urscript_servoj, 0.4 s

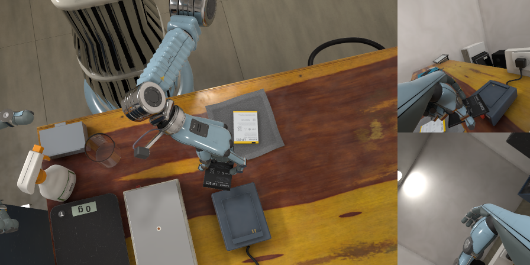R joints -39 147 31 132 -25 -59 -111, 540 -99 516, 35 93 12, 94 -35 -4, 108, tips 16 23 126, 25 155 127, 7 155 127, -11 156 122, -28 156 103. L joints 21 8 -26 99 -38 -98 98, 535 184 106, 35 -10 -93, -38 -93 -4, 27, tips 17 -53 128, 16 -124 127, 7 -68 76, -10 -65 57, -22 -63 51. Torso joints 433. Camera 667 110 979, -25 6 -97, 23 97 0
servoj([-0.6812, 2.5625, 0.5373, 2.2991, -0.4369, -1.0269, -1.9423]) # right
rq_move(0) # right
set_thumb([0.016, 0.023, 0.126]) # right
set_index([0.025, 0.155, 0.127]) # right
set_middle([0.007, 0.155, 0.127]) # right
set_ring([-0.011, 0.156, 0.122]) # right
set_little([-0.028, 0.156, 0.103]) # right
servoj([0.3692, 0.1422, -0.4548, 1.7266, -0.6696, -1.7150, 1.7083]) # left
rq_move(191) # left
set_thumb([0.017, -0.053, 0.128]) # left
set_index([0.016, -0.124, 0.127]) # left
set_middle([0.007, -0.068, 0.076]) # left
set_ring([-0.010, -0.065, 0.057]) # left
set_little([-0.022, -0.063, 0.051]) # left
set_torso([0.433])

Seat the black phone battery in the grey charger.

servoj([-0.6818, 2.5615, 0.5371, 2.2990, -0.4400, -1.0264, -1.9414]) # right
servoj([0.6898, 0.0293, -0.2817, 1.1549, -0.6905, -1.6926, 1.9492]) # left
rq_move(226) # left
set_thumb([0.017, -0.057, 0.128]) # left
set_index([0.017, -0.118, 0.127]) # left
set_middle([0.007, -0.068, 0.073]) # left
set_ring([-0.010, -0.065, 0.058]) # left
set_little([-0.021, -0.063, 0.051]) # left
